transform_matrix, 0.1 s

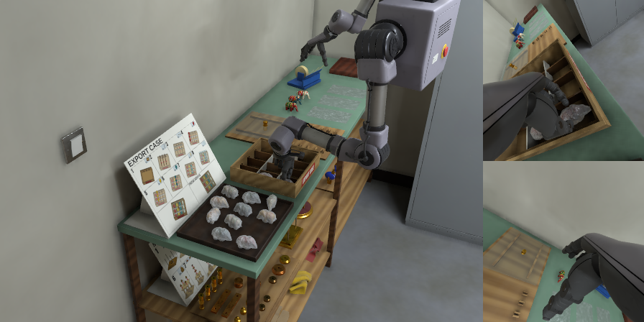R 507 -299 345, 0 0 -100, 100 0 0, 96, tips 15 -12 123, 26 105 124, 5 106 125, -16 106 122, -40 102 103. L 332 202 54, 1 14 -99, -29 95 13, 16, tips 14 -26 124, 22 -69 125, 5 -45 63, -12 -43 55, -28 -40 51. Base. Camera -467 1587 1081, 51 -69 -51, -81 -59 0
right matrix: 0.000 1.000 0.000 0.507 1.000 0.000 0.000 -0.299 0.000 0.000 -1.000 0.345; gripper: 0.096; thumb: 0.015 -0.012 0.123; index: 0.026 0.105 0.124; middle: 0.005 0.106 0.125; ring: -0.016 0.106 0.122; little: -0.040 0.102 0.103
left matrix: -0.958 -0.285 0.008 0.332 -0.282 0.949 0.140 0.202 -0.048 0.131 -0.990 0.054; gripper: 0.016; thumb: 0.014 -0.026 0.124; index: 0.022 -0.069 0.125; middle: 0.005 -0.045 0.063; ring: -0.012 -0.043 0.055; little: -0.028 -0.040 0.051
base: 0.000 0.000 0.000

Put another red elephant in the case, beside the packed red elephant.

left matrix: -0.958 -0.286 0.009 0.332 -0.282 0.949 0.140 0.202 -0.048 0.132 -0.990 0.056; gripper: 0.018; thumb: 0.014 -0.023 0.124; index: 0.022 -0.071 0.125; middle: 0.005 -0.045 0.065; ring: -0.012 -0.042 0.057; little: -0.028 -0.039 0.052
